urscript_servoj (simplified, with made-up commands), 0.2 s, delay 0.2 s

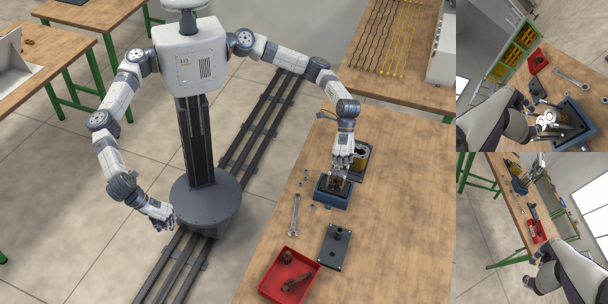R joints 80 34 -70 46 106 -69 -77, 733 -274 218, 24 -4 -97, 24 97 2, 14, tips 15 27 125, 15 68 126, 7 44 74, -10 41 66, -21 39 60. L joints 54 59 -43 77 81 -61 -37, 647 426 192, 15 14 -98, -76 64 -3, 16, tips 15 -25 125, 15 -68 126, 6 -44 73, -10 -40 65, -21 -39 58. Torso joints 815. Base. Camera 1518 -255 1372, -66 18 -73, 29 96 -3
right: servoj([1.3897, 0.6020, -1.2138, 0.7957, 1.8465, -1.2031, -1.3393])
right: rq_move(218)
right: set_thumb([0.015, 0.027, 0.125])
right: set_index([0.015, 0.068, 0.126])
right: set_middle([0.007, 0.044, 0.074])
right: set_ring([-0.010, 0.041, 0.066])
right: set_little([-0.021, 0.039, 0.060])
left: servoj([0.9362, 1.0215, -0.7472, 1.3432, 1.4082, -1.0721, -0.6476])
left: rq_move(213)
left: set_thumb([0.015, -0.025, 0.125])
left: set_index([0.015, -0.068, 0.126])
left: set_middle([0.006, -0.044, 0.073])
left: set_ring([-0.010, -0.040, 0.065])
left: set_little([-0.021, -0.039, 0.058])
set_torso([0.815])
set_base([0.000, 0.000, 0.0000])

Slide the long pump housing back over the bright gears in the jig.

right: rq_move(220)
right: set_middle([0.007, 0.044, 0.073])
right: set_ring([-0.010, 0.041, 0.065])
left: servoj([0.9549, 1.0240, -0.7427, 1.3491, 1.4079, -1.0961, -0.6385])
left: rq_move(212)
left: set_thumb([0.015, -0.026, 0.125])
left: set_middle([0.006, -0.044, 0.074])
left: set_little([-0.021, -0.039, 0.060])
set_base([0.000, 0.000, 0.0001])
